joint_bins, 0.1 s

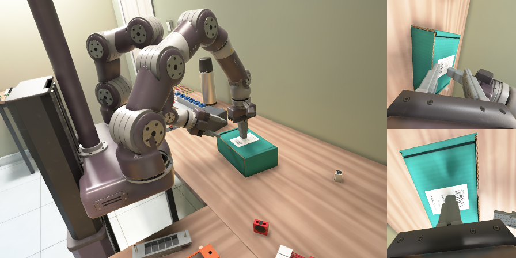R joints -24 40 14 88 0 37 -62, 470 -6 991, 1 0 -100, -100 6 -1, 0. L joints -43 6 61 116 39 -63 -87, 395 43 1026, 86 -5 -50, 50 -3 87, 50. Torso joints 799. Base. Camera -13 -738 1461, 32 84 -44, 90 -42 -13

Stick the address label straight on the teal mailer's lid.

127 130 130 128 128 124 129 0 148 118 127 139 109 128 127 137 128 128 128 128
